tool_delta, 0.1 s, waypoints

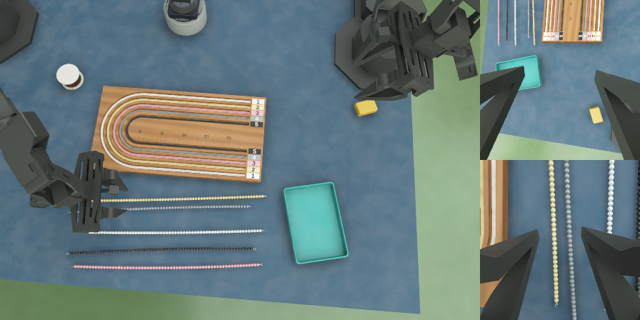R -242 824 155, 38 93 0, 4 -1 -100, 40. L 199 598 311, -53 84 -14, 6 20 98, 66. Camera 875, 0 96 28, 100 0 0

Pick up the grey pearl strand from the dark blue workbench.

R500502502500501500500 L500500500500500500500
